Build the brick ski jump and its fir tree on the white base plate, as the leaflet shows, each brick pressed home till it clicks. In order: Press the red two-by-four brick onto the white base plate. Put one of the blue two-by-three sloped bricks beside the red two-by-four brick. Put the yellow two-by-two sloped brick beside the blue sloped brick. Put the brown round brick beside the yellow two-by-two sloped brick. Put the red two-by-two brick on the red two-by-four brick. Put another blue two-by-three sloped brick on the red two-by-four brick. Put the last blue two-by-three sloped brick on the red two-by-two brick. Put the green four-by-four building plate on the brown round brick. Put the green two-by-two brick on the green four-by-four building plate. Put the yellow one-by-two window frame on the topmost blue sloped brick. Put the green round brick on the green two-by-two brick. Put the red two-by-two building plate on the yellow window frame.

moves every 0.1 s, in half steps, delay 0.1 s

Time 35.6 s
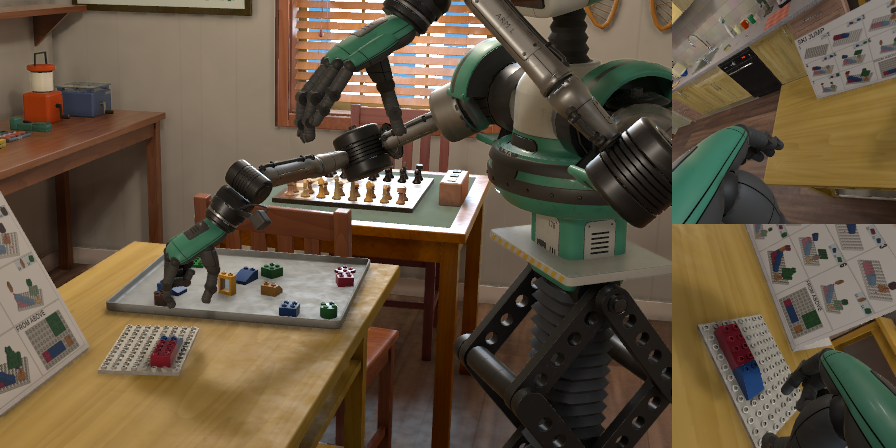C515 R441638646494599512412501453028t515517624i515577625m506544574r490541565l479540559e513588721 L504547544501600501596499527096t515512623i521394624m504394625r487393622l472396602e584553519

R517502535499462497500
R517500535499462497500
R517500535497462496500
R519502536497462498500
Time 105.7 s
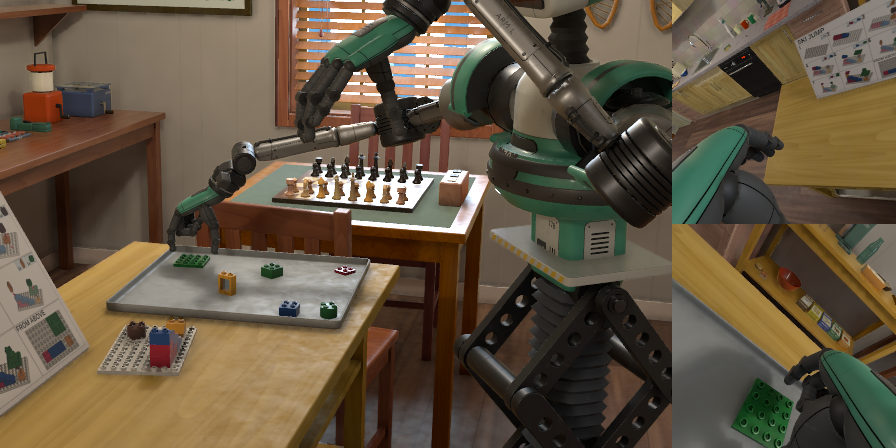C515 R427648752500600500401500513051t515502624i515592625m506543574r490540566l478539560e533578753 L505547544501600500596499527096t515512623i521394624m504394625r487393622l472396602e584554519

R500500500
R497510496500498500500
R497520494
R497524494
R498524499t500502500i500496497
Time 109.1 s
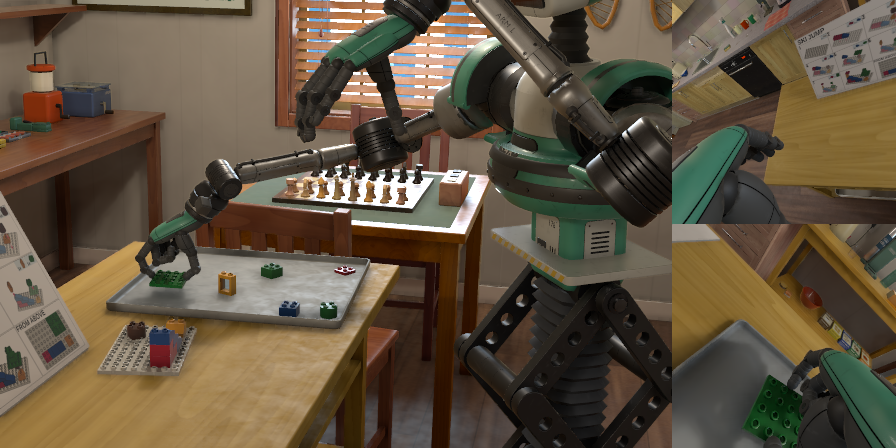C515 R422648699500600500400500507035t515512613i515581613m506544564r490542558l478541552e522588736 L505547544501600500596499527096t515512623i521394624m504394625r487393622l472396602e584553519

R490490394500498500500
R490490394500496500500
R490490394
R490490394500496500500
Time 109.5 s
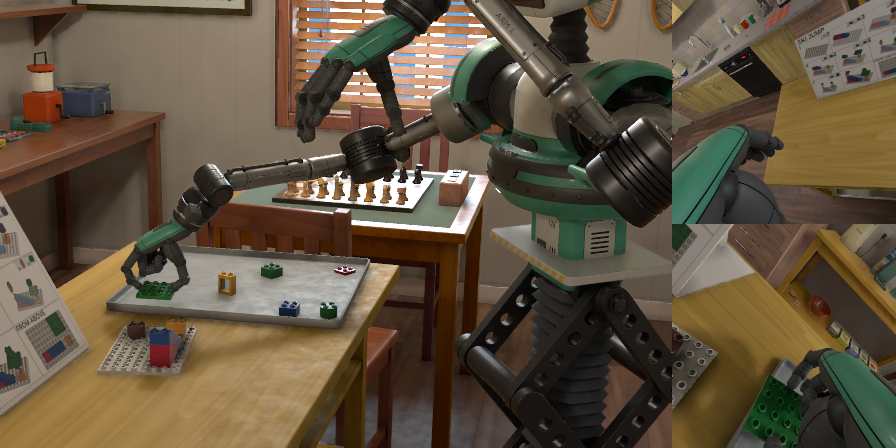C515 R420645677500600500400500504035t515512613i515581613m506544564r490542558l478541552e516590723 L504547544501600500596499527096t515512623i521394624m504394625r487393622l472396602e584553519

R490490394e473492425
R490490398e475486425
R493492414502498501500
R494496433
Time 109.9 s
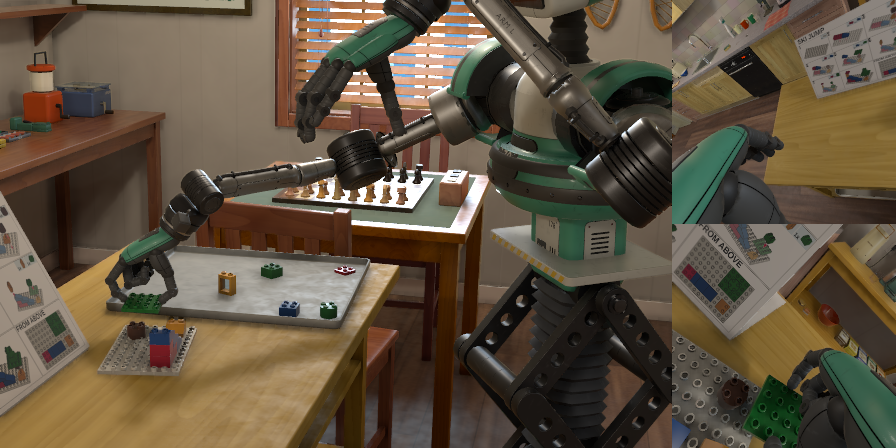C515 R418643654500600500400500503035t515512613i515581613m506544564r490542558l478541552e510589706 L504547544501600500596499527096t515512623i521394624m504394625r487393622l472396602e584554519

R497506460499498502500
R499512481
R500512496
hold
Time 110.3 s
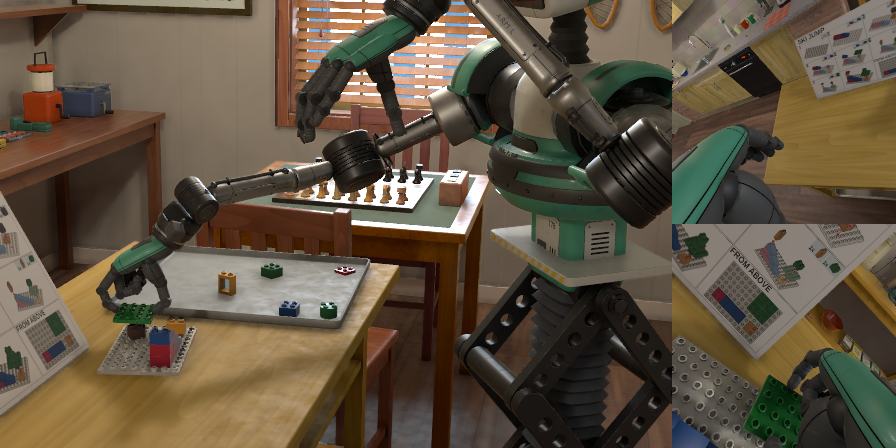C515 R417645644500600501400500501035t515512613i515581613m506544564r490542558l478541552e509588697 L505547544501600500596499527096t515512623i521394624m504394625r487393622l472396602e584554519

hold
hold
R500500500497500498500
R500504500492500498500
R499508502490498497500
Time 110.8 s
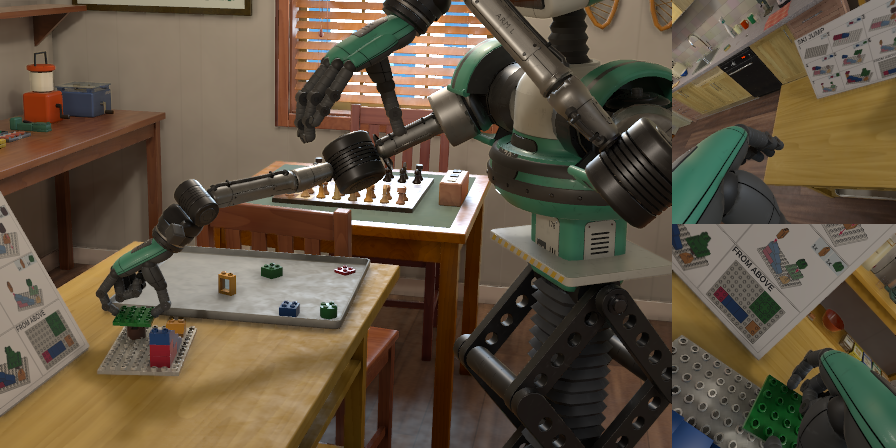C515 R417645644500600500400500501035t515512613i515581613m506544564r490542558l478541552e509588697 L505547544501600500596499527096t515512623i521394624m504394625r487393622l472396602e584554519

R501510503490498497500
R500510500
R500510500
hold
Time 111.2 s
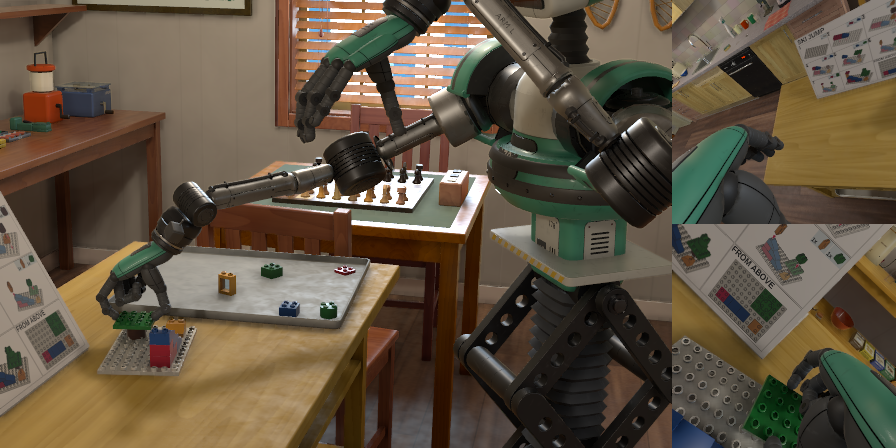C515 R417647644502600494400502500035t515512613i515581613m506544564r490542558l478541552e509589698 L504547544501600500596499527096t515512623i521394624m504394625r487393622l472396602e584554519

hold
hold
R502506501t499505499r499501499
R502512501t500506499i501495500
R500516500m500500499
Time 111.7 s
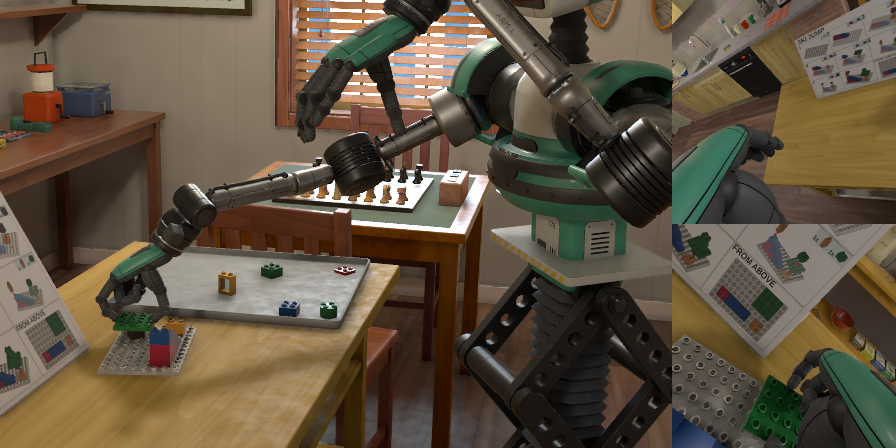C515 R417648644502600493400502500035t515512613i515581613m506544564r490542558l478542552e509589697 L505547544501600500596499527096t515512623i521394624m504394625r487393622l472396602e584553519

R500520500t500506499i500495499r500500499l500500499
R499524502
R501526503
hold
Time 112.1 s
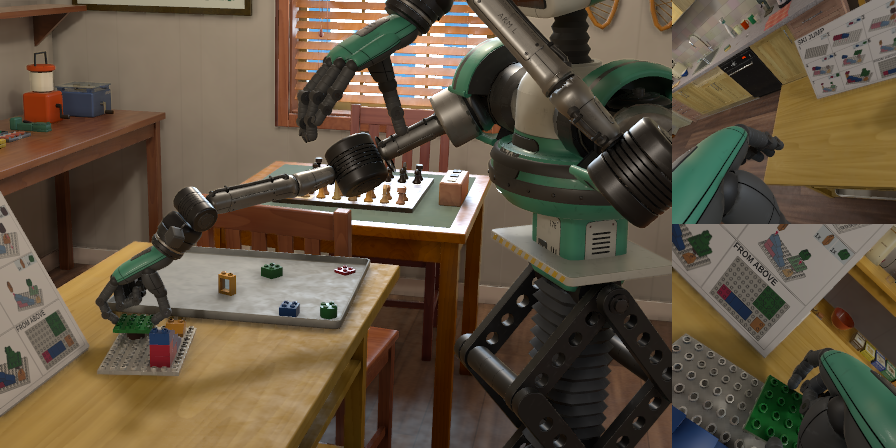C515 R417649644501600493400501500036t514511611i515581612m506544563r490542556l478542551e509590696 L505546544501600500596499527096t515512623i521394624m504394625r487393622l472396602e584553519

hold
hold
R501514503
R502506501t501505500
R502502501t500501500i500498500
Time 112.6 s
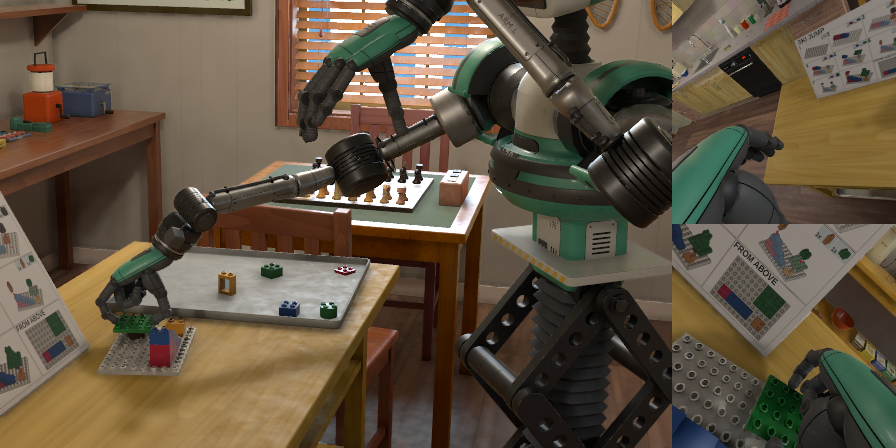C515 R417649644501600493400502500036t514512612i515581612m506544563r490542556l478542551e509590697 L505547544501600500596499527096t515512623i521394624m504394625r487393622l472396602e584554519

R501498503t500499501i500500501
R501496503t500498502i500501502
R500494500t500497504i500503504
R500488500i500503505
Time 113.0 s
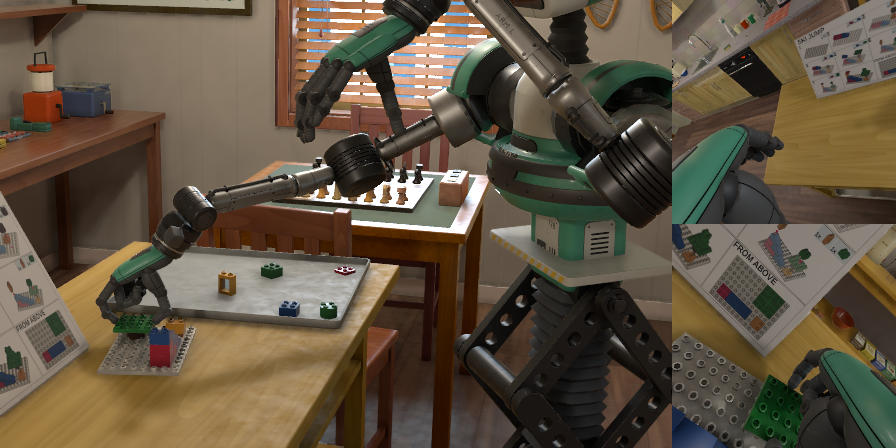C515 R417648644502600494400502500038t514510613i515582613m506544563r490542556l478542551e509590697 L504547544501600500596499527096t515512623i521394624m504394625r487393622l472396602e584554519

R500484500t500496506i500505508m500500502r500499501l500499501
R500476500t500497506m500499506r500499504
R500470500m500500506l501498505
R500470500m500500506r500499507l501499504
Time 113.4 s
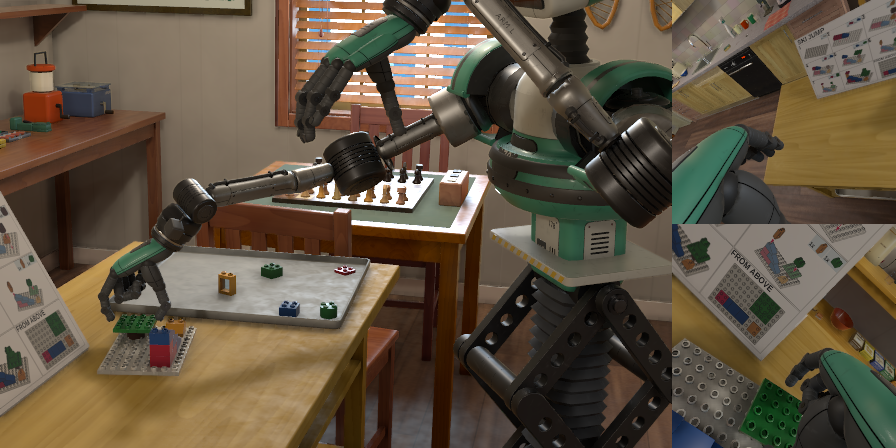C515 R417643644502600494400502500045t514506621i515588622m506544569r490541560l478540553e509589699 L504547544501600500596499527096t515512623i521394624m504394625r487393622l472396602e584553519

R500476500t501501500m500500505
Rt500499500r500499504l500500502
R500496500t500499500m500500502r500500502
Rl500500502
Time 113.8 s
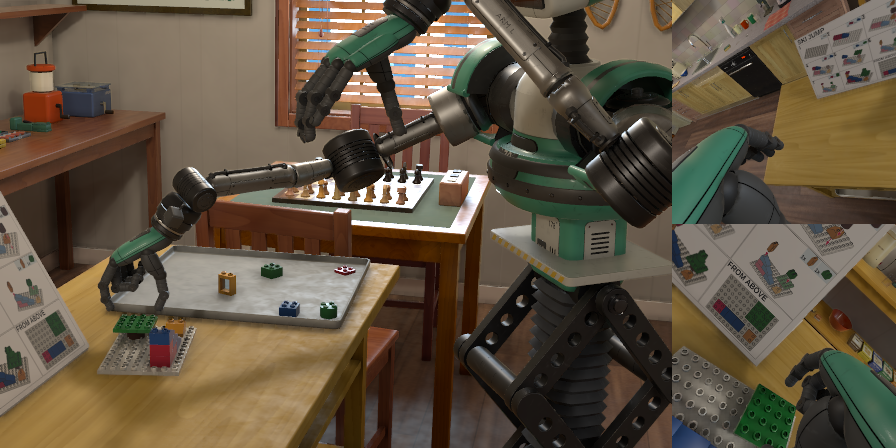C515 R417640644502600494400502500045t515505621i515588622m506544574r490540566l478539557e509588699 L504547544501600500596499527096t515512623i521394624m504394625r487393622l472396602e584554519

hold
Ri500501500l501500502
Rt500498501i500503501
Rt500493503i500509503
Rt501488503i500512503
Rt502487501i501509501
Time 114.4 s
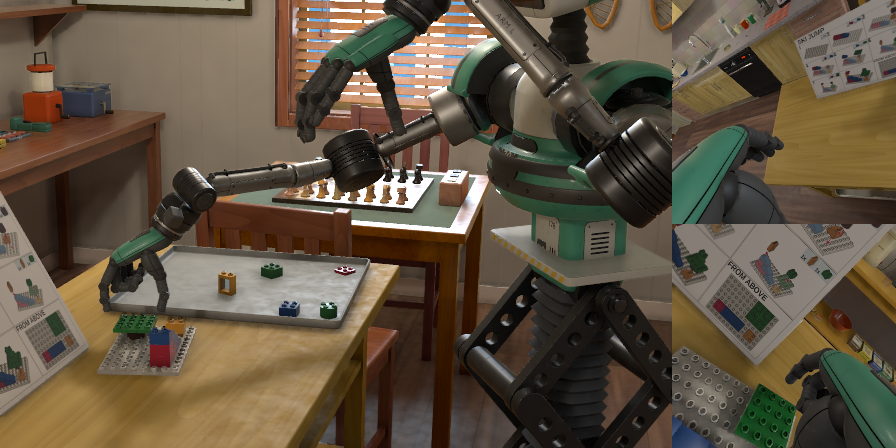C515 R417640644502600494400502500055t515500624i515596625m506544574r490540566l479539559e509588699 L505547544501600500596499527096t515512623i521394624m504394625r487393622l472396602e584554519

Rt501490499i501507499
hold
Rt499498499
hold
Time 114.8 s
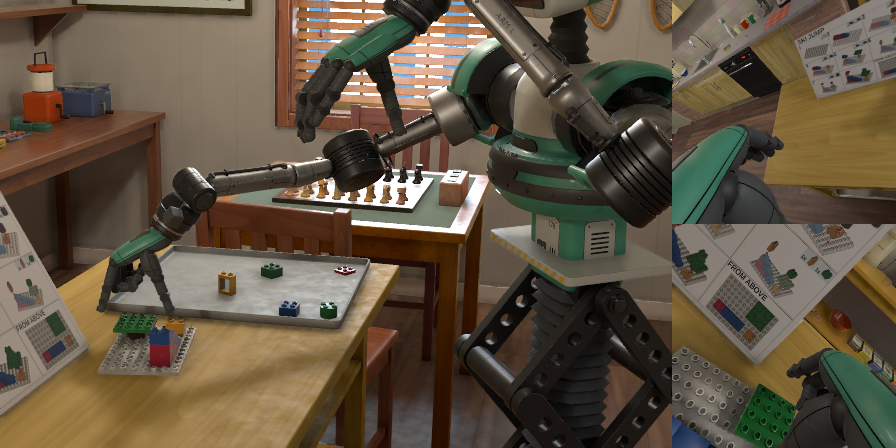C515 R417641644502600494400502500071t516488623i515604624m506544574r490540566l479539559e509588699 L505547544501600500596499527096t515512623i521394624m504394625r487393622l472396602e584554519

R502498501t499502501i499497501
R503492506t500508501i500491501
R508486514500502500500t500513501i500488501
R520488534500508500500t500513501i500488500
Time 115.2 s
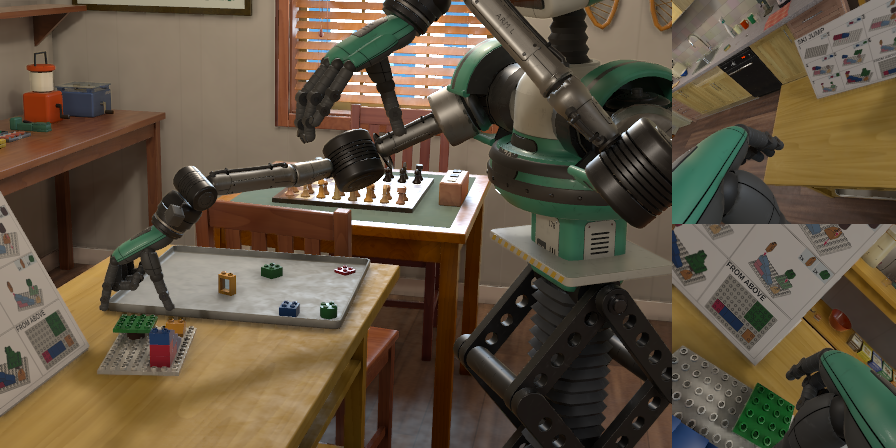C515 R418639645502600494400502501060t515494624i515595626m506544574r490540566l479539559e509588701 L504547544501600501596499527096t515512623i521394624m504394625r487393622l472396602e584554519

R535492556501514498500i500489500
R547496576501518498500i500488500e525512583
R553498586503520499500t500503498i500489500e532508591
R557498591503522499500t500508499i500496500
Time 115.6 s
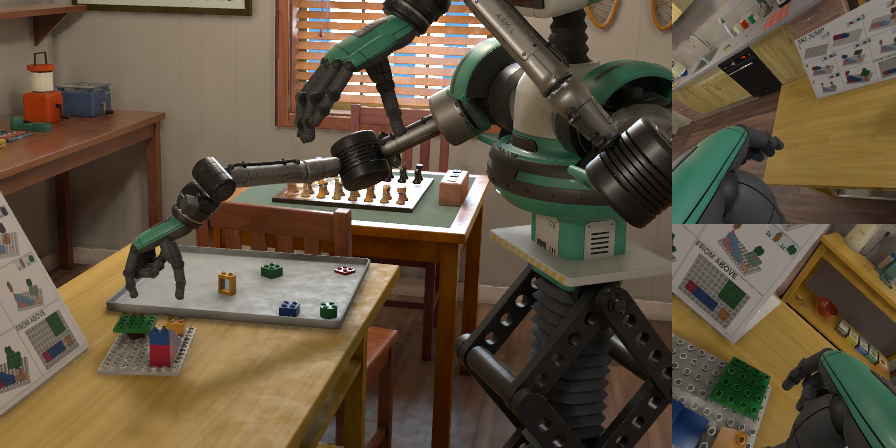C515 R425638657501600494401502511044t515504625i515581626m506544574r490540566l479539559e512591713 L504547544501600501596499527096t515512623i521394624m504394625r487393622l472396602e584553519

R557498591503524499500t500510500i500497500
R557498591503524499500t500501500i500497500
R557498591501522498500t500503500i500492499m500500499r500500499l500500499
R556498593501522498500t500503500i499500500m500500501r500500501l500500501
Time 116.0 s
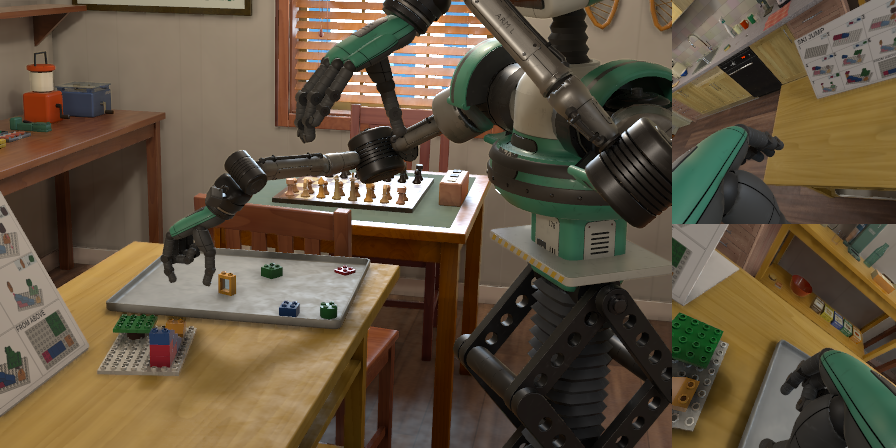C515 R437638677500600496404501528034t515511624i515576626m506544574r490540566l479539559e521591731 L504547544501600501596499527096t515512623i521394624m504394625r487393622l472396602e584554519

R556498593503522499500t500505500i500502500m500500501
R557498591504524497500t500501500i500502500r500500501e546462569
R557496591504524497500t500503500i500501500
R555496590503522499500r500500499
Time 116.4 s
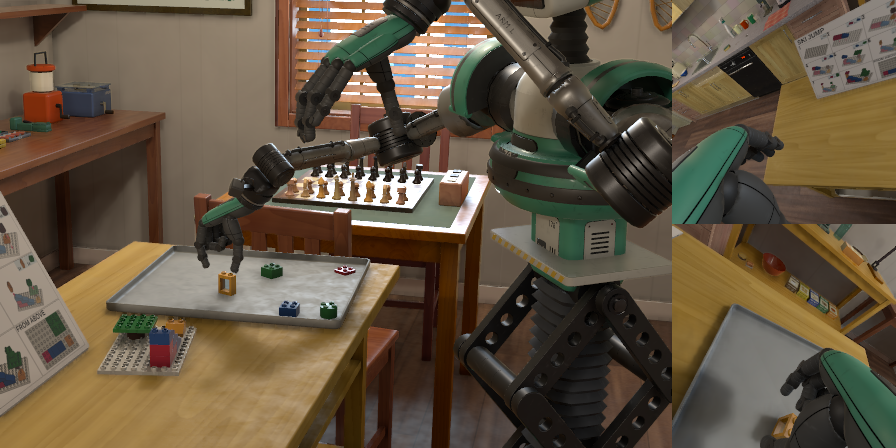C515 R449637696500600497410501544030t515514624i515576625m506544574r490540567l479539560e531586747 L505547544501600501596499527096t515512623i521394624m504394625r487393622l472396602e584553519

R556498593503522499500
R556498593501522498500
R554498589501522498500
R550502583503520499500
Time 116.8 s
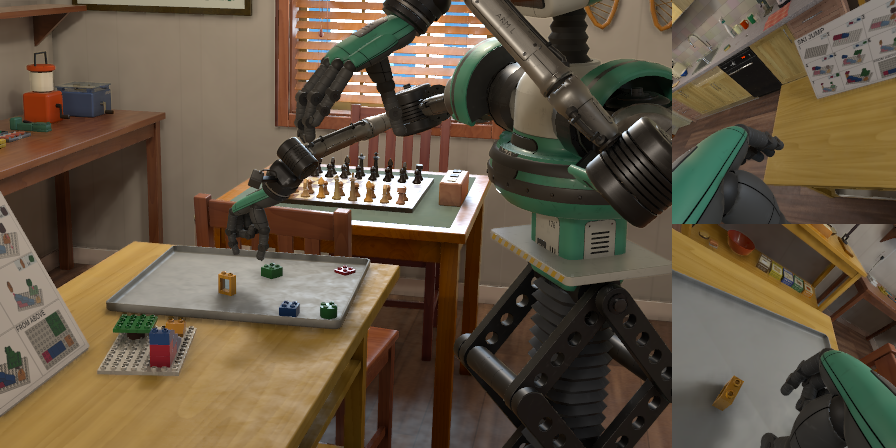C515 R460637716499600498418501558028t515517624i515576625m506544575r490540566l479539560e541573759 L505547544501600501596499527096t515512623i521394624m504394625r487393622l472396602e584553519

R544508573503518499500
R534518553501514498500
R522528535501508498500
R512530520501504498500
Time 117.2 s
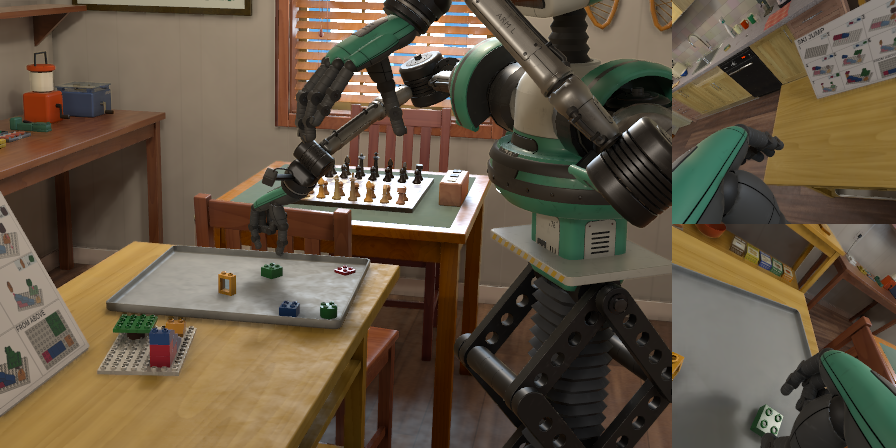C515 R469640730500600499426500567028t515517624i515576625m506544575r490540566l479539560e547558765 L505547544501600501596499527096t515512623i521394624m504394625r487393622l472396602e584553519

R504526509
hold
R500504500
hold
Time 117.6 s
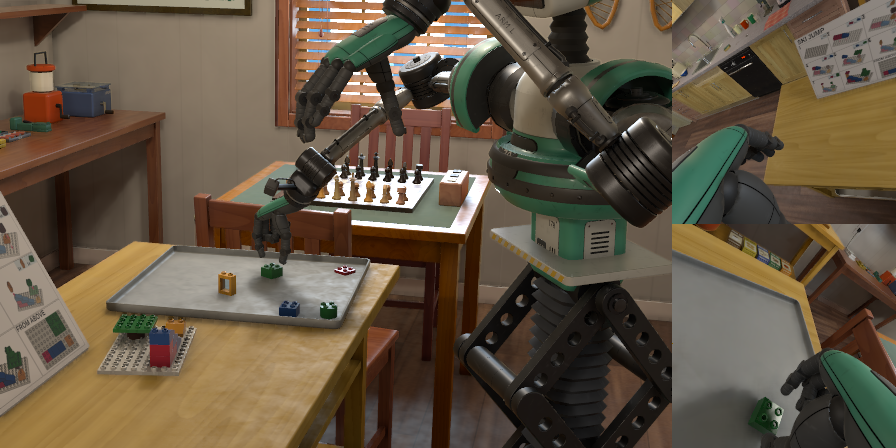C515 R470644732500600500426500568028t515517624i515576625m506544575r490540566l479539560e547558765 L505547544501600500596499527096t515512623i521394624m504394625r487393622l472396602e584553519

hold
R500500500
hold
R500504500
R500510500502502501500
R500520500
R500528500t500503500i500497500
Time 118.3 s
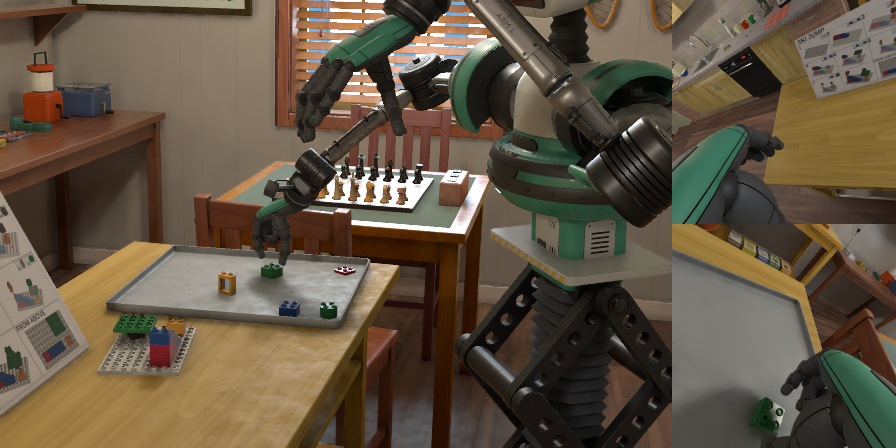C515 R470645732500600500427500568028t515517624i515576625m506544575r490540566l479539560e547560765 L505547544501600500596499527096t515512623i521394624m504394625r487393622l472396602e584553519

R500524500t500505500i500495500
R502516501i500495500
Rt500504500i500495500
R500502500t500504500i500495500
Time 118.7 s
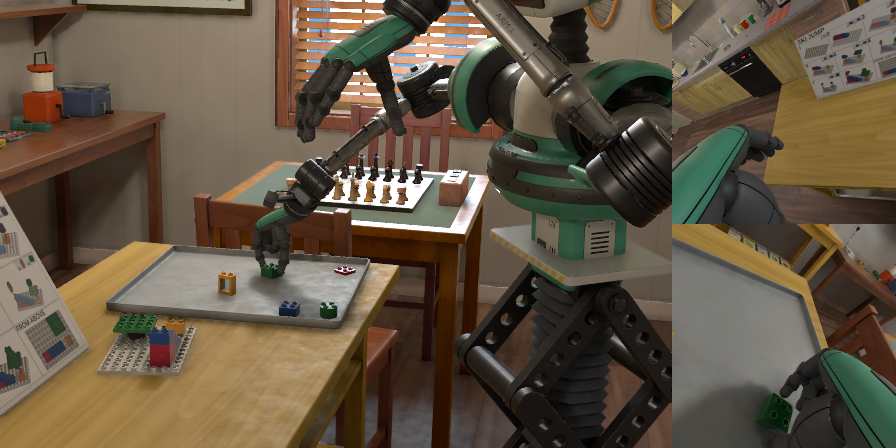C515 R470650732500600500427500568022t515521624i515572625m506544574r490540566l479539560e547563764 L504547544501600500596499527096t515512623i521394624m504394625r487393622l472396602e584553519

Rt500504500i500495500
Rt500504500i500495500
Rt500503499i500496499
Rt501512497i502488497m500500498r500500498l500500498
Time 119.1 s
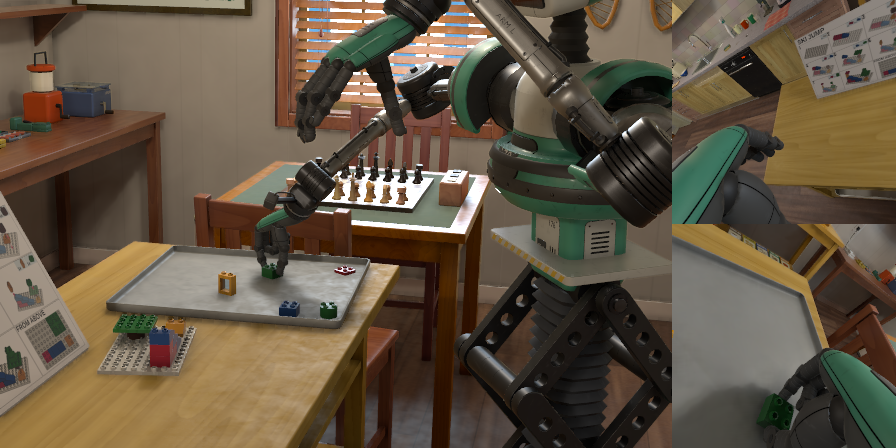C515 R470651732500600501427500568017t515524625i515568626m506544574r490540566l479539560e547563764 L505547544501600500596499527096t515512623i521394624m504394625r487393622l472396602e584553519

Rt501520494i503480493m500500497r500500497
Rt502523493i504478492m500500497r500500497l501500497
R500498500t502523493i503478492m500500497r500500497
R500488500m500500497r500500497l501501498
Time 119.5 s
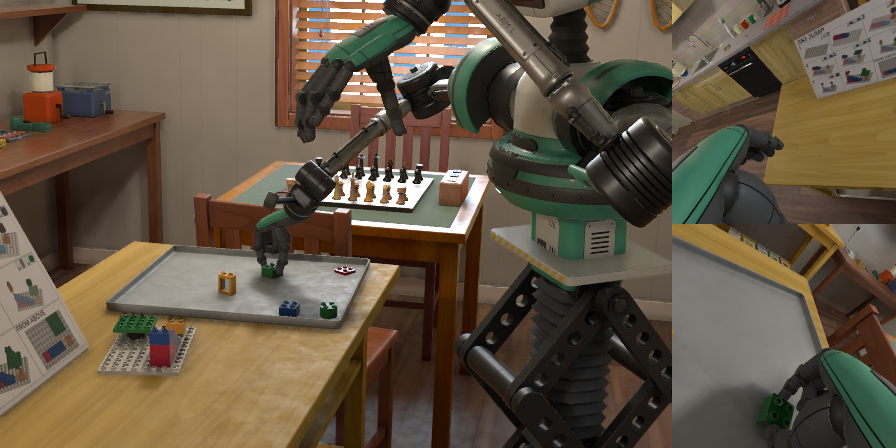C515 R470651732500600501427500568014t515526624i516566625m507544571r490540563l479539557e547563764 L505547544501600500596499527096t515512623i521394624m504394625r487393622l472396602e584553519

R500476500m500500497r500500497l501501498
R501460498m500500497r500500497l500500498
R498448495m500500497l500500498
R490444472500494500500m500500497r500501497l500500498
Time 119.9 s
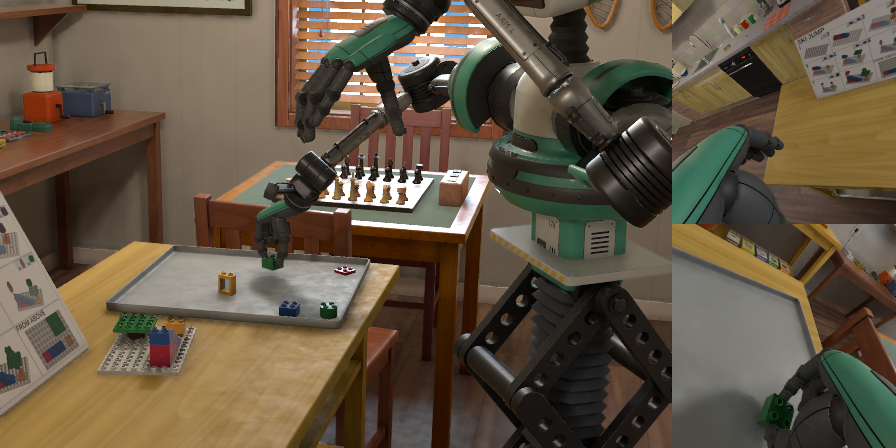C515 R470645731500600501427499568014t515525624i515566625m507544567r490540559l479540554e547560765 L504547544501600500596499527096t515512623i521394624m504394625r487393622l472396602e584553519

R483452445500488500500
R476470420500484500500m500500497l500501498
R469488407500482500500
R464498400500480500500m500501498r499501499
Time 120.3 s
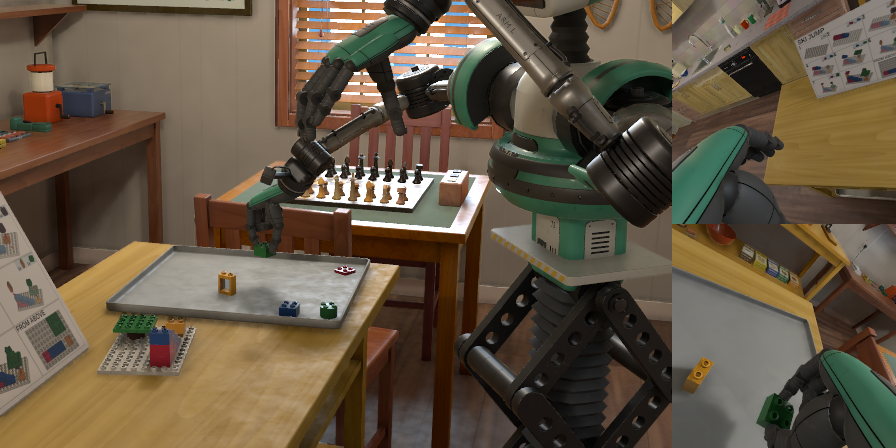C515 R466636719500600501421499561014t515525624i515566625m507544564r490541557l478541552e545564763 L505547544501600500596499527096t515512623i521394624m504394625r487393622l472396602e584553519

R462502399500478500500e455582450
R461502401500478500500e451568443
R458500403500478500500r500502499l500501499e452558439
R457500405500478500500e452550434
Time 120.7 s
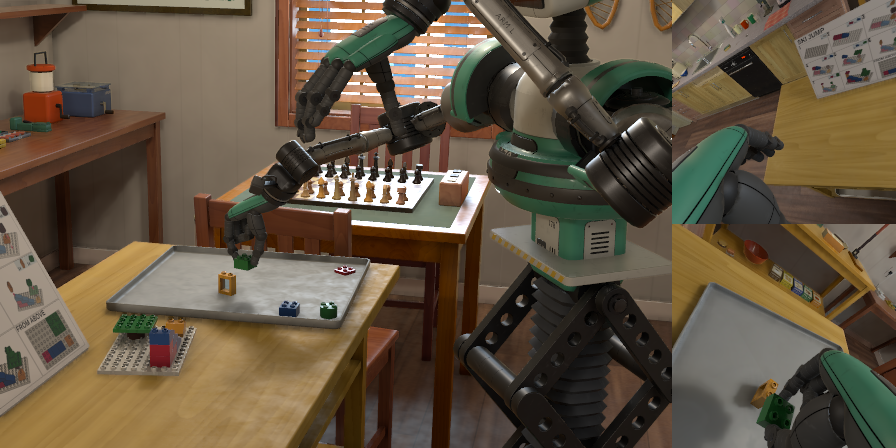C515 R458636697500600501412500548015t515525624i515566625m507545563r490542556l478541551e536582753 L504547544501600500596499527096t515512623i521394624m504394625r487393622l472396602e584553519

R451500407502478501500e452540430
R447500409502478501500e451530427
R442500411499478502500
R437502415499478502500
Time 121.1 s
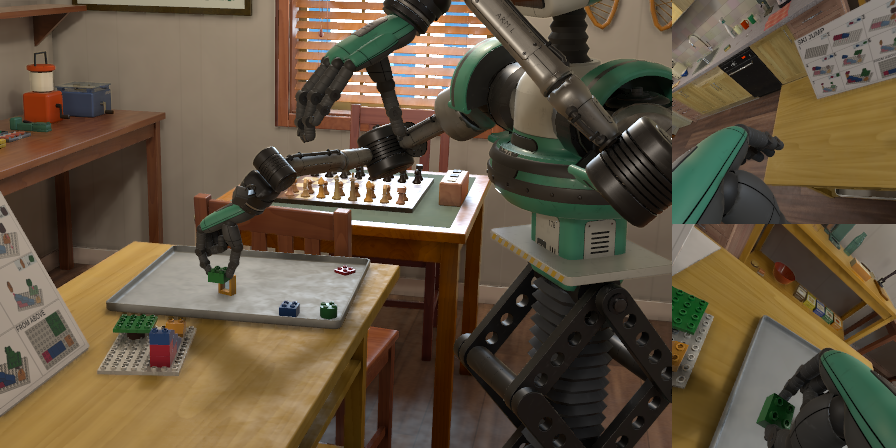C515 R447636677500600502406499533015t515526624i515566625m507545563r490543556l478542551e526591738 L504547544501600500596499527096t515512623i521394624m504394625r487393622l472396602e584553519

R433500419499480502500
R431500423499480502500
R427500425499478502500
R427502430499480502500
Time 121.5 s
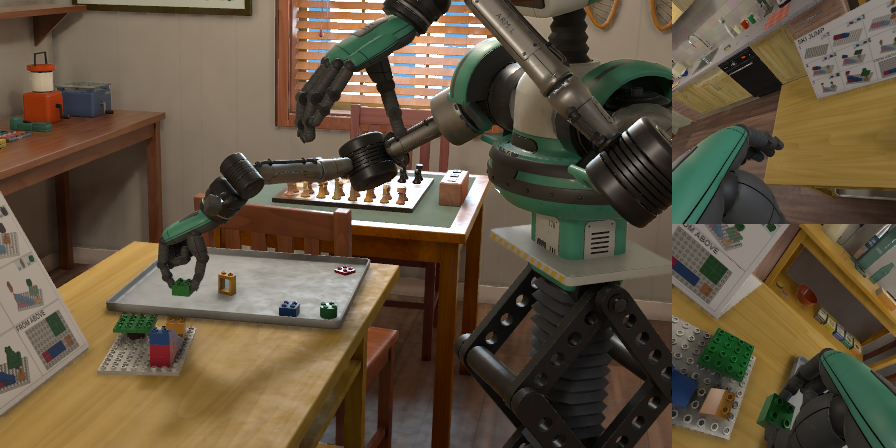C515 R433636660500600502402499518015t515526624i515566625m507545563r490544556l478542551e516593721 L504547544501600500596499527096t515512623i521394624m504394625r487393622l472396602e584553519

R429502433499482502500
R441504445499484502500
R456508460499488502500
R473514478499492502500
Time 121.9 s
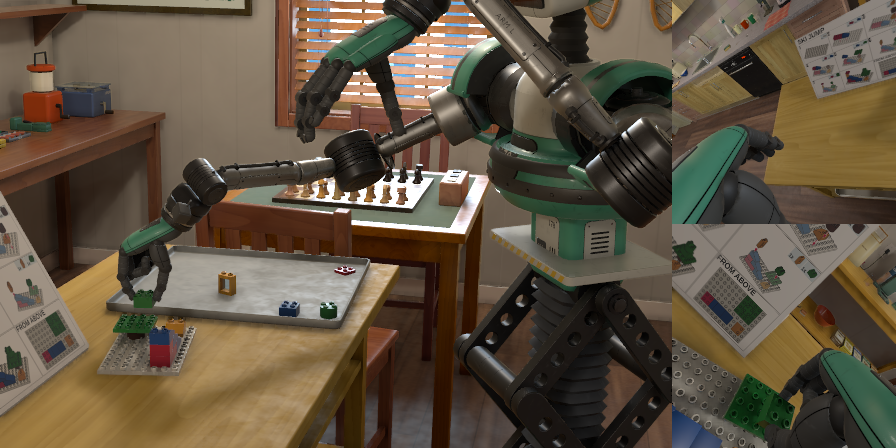C515 R418637645499600502400499504015t515526624i515566625m507545563r490544556l478542551e509588699 L504547544501600500596499527096t515512623i521394624m504394625r487393622l472396602e584553519

R489518491
R496514500
hold
hold
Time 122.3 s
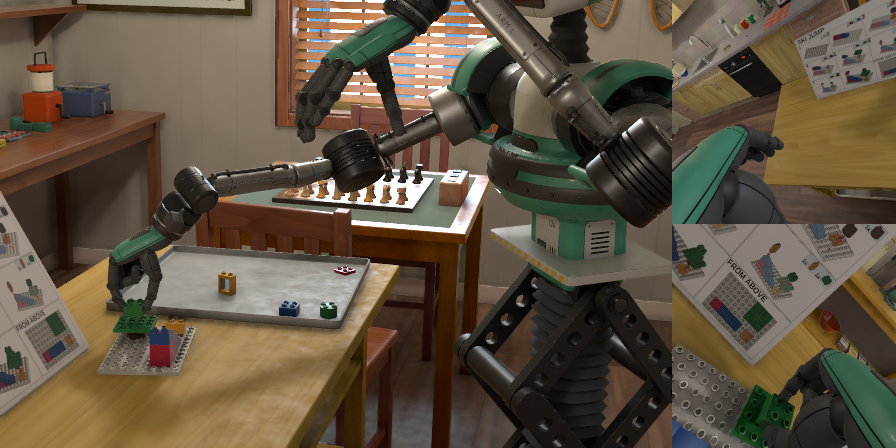C515 R417639644499600502400499502015t515526624i515566625m507545563r490544556l478542551e508588697 L505547544501600500596499527096t515512623i521394624m504394625r487393622l472396602e584553519

hold
R501504503
R501510503498500499500
R501512503
R502510501
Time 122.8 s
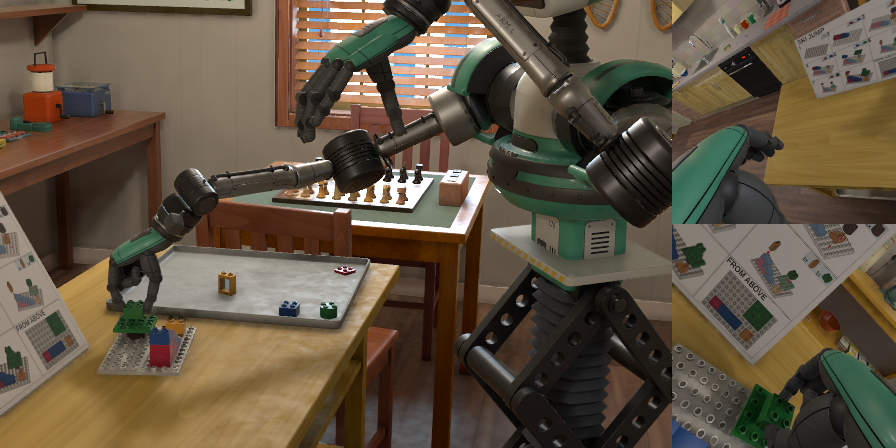C515 R417640644499600501400499502015t515526624i515566625m507545563r490544556l478542551e509588697 L505547544501600500596499527096t515512623i521394624m504394625r487393622l472396602e584553519

R502508501
R500506500
R500504500
hold
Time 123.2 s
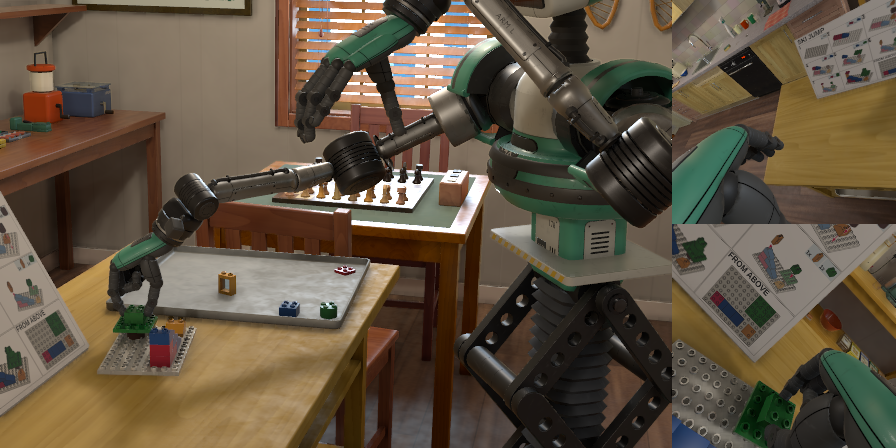C515 R417642644499600501400499502015t515525624i515566625m507545563r490544556l478542551e509589697 L505547544501600500596499527096t515512623i521394624m504394625r487393622l472396602e584553519

hold
hold
R499506502t502527491i504475491
R499510502t503532488i506470487
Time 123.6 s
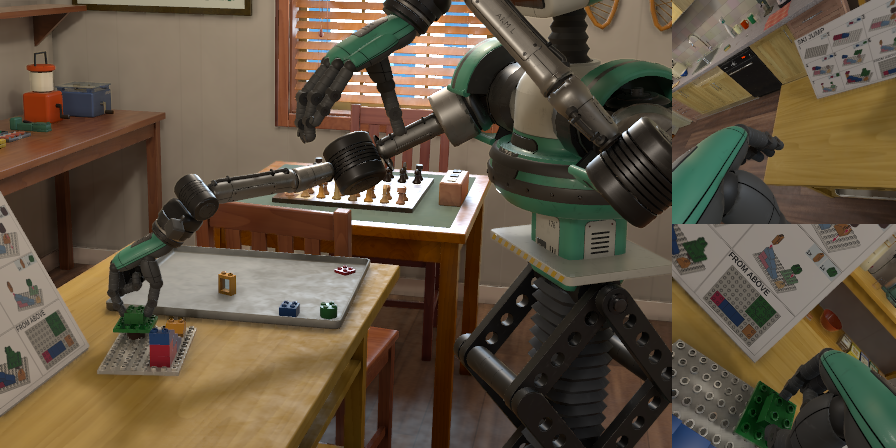C515 R417642644499600501400499502015t515526624i515566625m507545563r490544556l478542551e509589696 L505547544501600500596499527096t515512623i521394624m504394625r487393622l472396602e584553519

R502516501t503533487i506469487
R502522501
R501524503
R499524502
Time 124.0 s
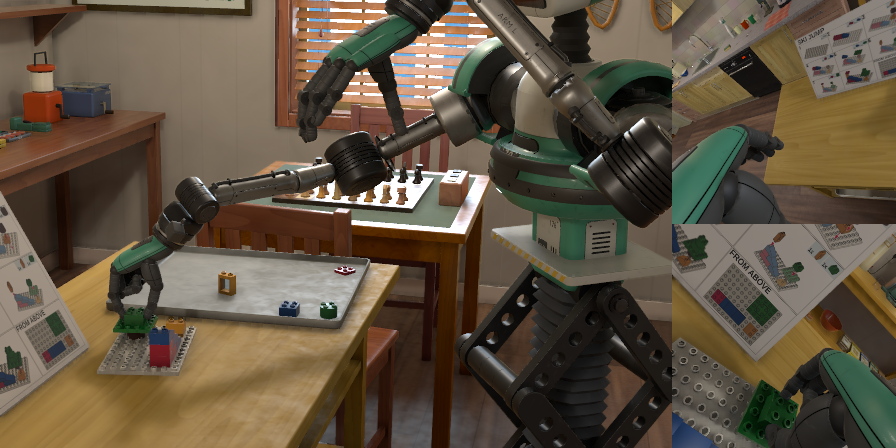C515 R417643644499600501400499502014t515526624i515566625m507545563r490544556l478542551e509589696 L505547544501600500596499527096t515512623i521394624m504394625r487393622l472396602e584553519

hold
hold
hold
R501518503t502525492i504476491
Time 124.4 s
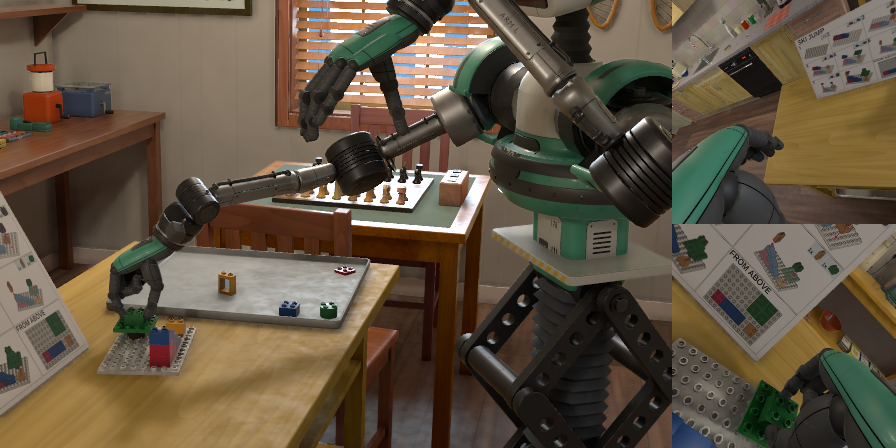C515 R417644644498600500400498502014t515526624i515566625m507545563r490544556l478542551e509589696 L505546544501600500596499527096t515512623i521394624m504394625r487393622l472396602e584553519

R501512503t501509498i501491498
R499508502t500499500i500501500
R499504502t500499500i500501500e498494503
R502502501t500499500i500502500
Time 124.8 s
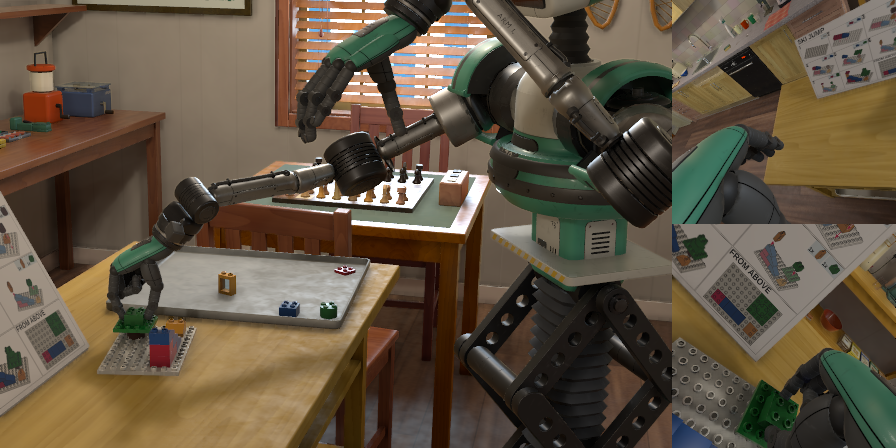C515 R417644644499600501400499502017t515524624i515567625m507545563r490544556l478542551e509589696 L505547544501600500596499527096t515512623i521394624m504394625r487393622l472396602e584553519

R502496501
R500486500t500496500i500504500
R499474502t500493500i500508500m500499505r500498504l501498503
R499456502m500499506r500499503l501497504
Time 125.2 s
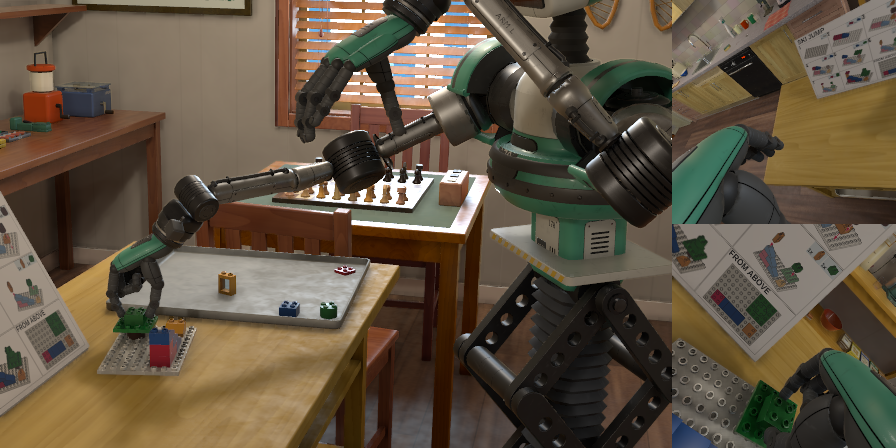C515 R417642644499600501400499502021t515521624i515571625m507545563r490543556l478542551e509588697 L504547544501600500596499527096t515512623i521394624m504394625r487393622l472396602e584553519

R503446506500502500500m500500506r500498507l500499504
R519450531500510500500m499500506r500499504l500499502
R536466563498516499500m499500505r500500504l500500502
R548488583498522499500r500500502
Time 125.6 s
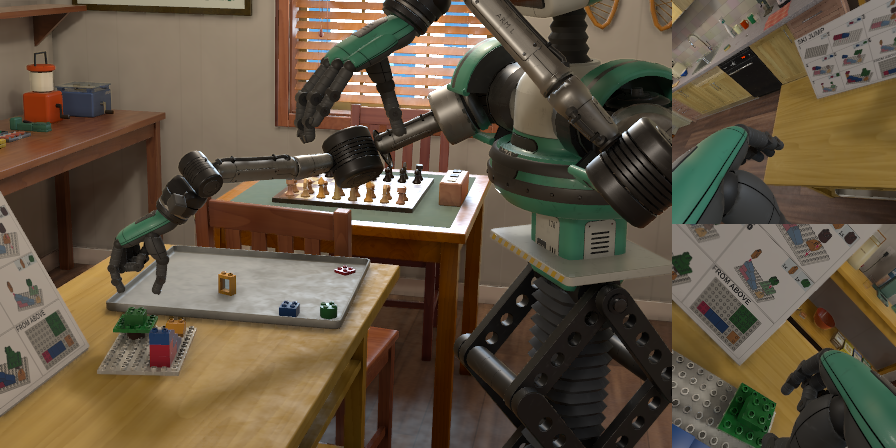C515 R420632651499600501400499509029t515517624i515577625m506544572r490541563l478539556e509588706 L504547544501600501596499527096t515512623i521394624m504394625r487393622l472396602e584553519

R553506594500524500500m500500502r500500502l501500502
R556516597501524498500r500500502e536512588
R554518596499526497500r500500502l500500502e539504586
R555518595499526497500r500499501l500500502
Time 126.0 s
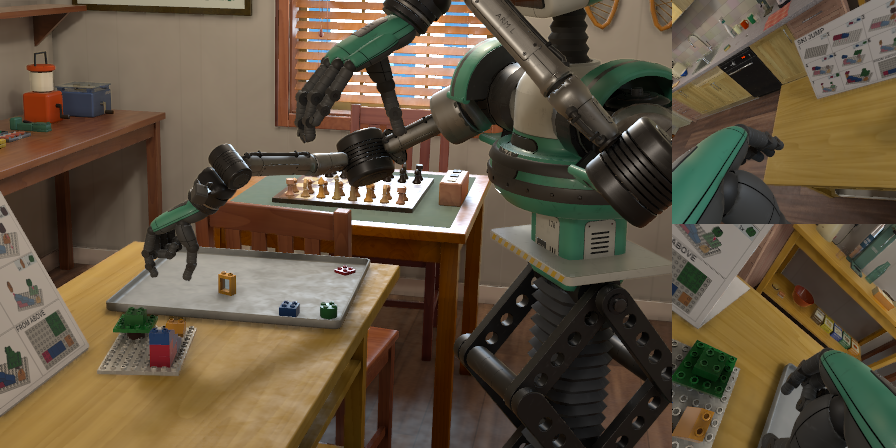C515 R430633668499600500403499524029t515517624i515577625m506544574r490541565l479539557e515591721 L505547544501600501596499527096t515512623i521394624m504394625r487393622l472396602e584553519

R555518595501526498500r500499501
R556518597501526498500
R554516596500524500500
R548516586500522500500
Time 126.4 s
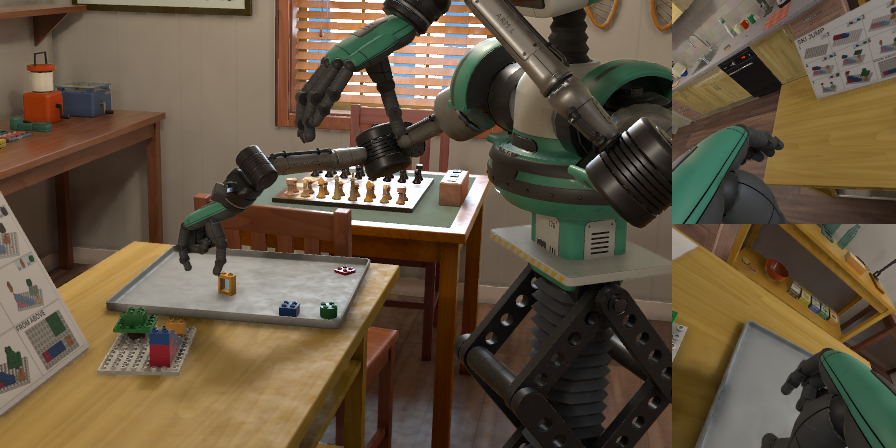C515 R443637691499600500410499543029t515516624i515577625m506544574r490540566l478539559e527589741 L505547544501600501596499527096t515512623i521394624m504394625r487393622l472396602e584553519

R543514572499520497500
R529510550499514497500
R518504530500508500500
R508502514
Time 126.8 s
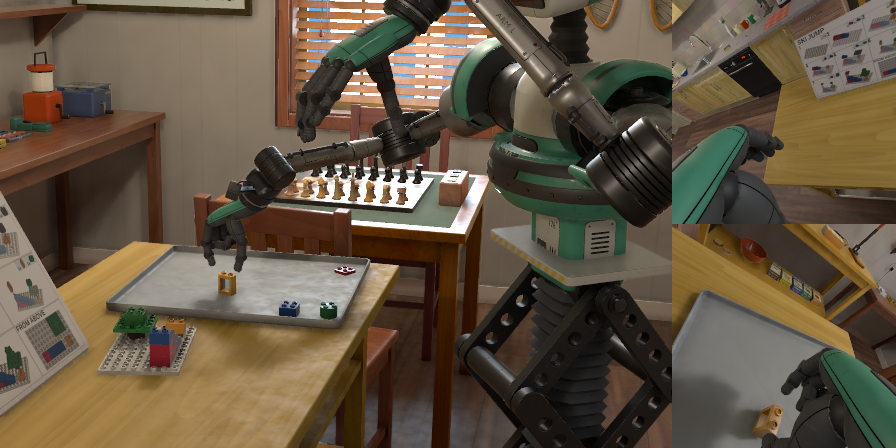C515 R450640703499600500415500553029t515516624i515577625m506544574r490540566l478539559e533586749 L505547544501600501596499527096t515512623i521394624m504394625r487393622l472396602e584553519

hold
hold
hold
R500508500
R500518500501500498500
